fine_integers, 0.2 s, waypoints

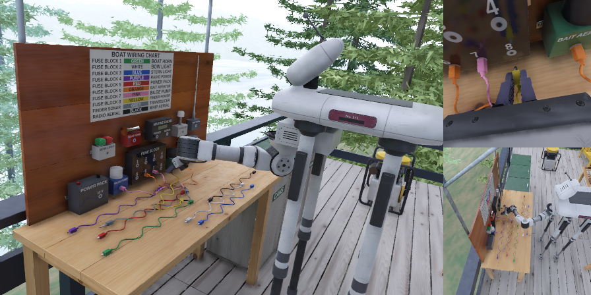R 850 -101 58, 71 -1 -71, -2 -100 0, 13. Base. Camera -141 1242 732, 44 -85 -30, -87 -49 11
85018,-10073,5831,29011,-284,11996,1284,0,0,0

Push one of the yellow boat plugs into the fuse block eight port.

86780,-9914,6431,29011,-275,11997,0,25,2,-1
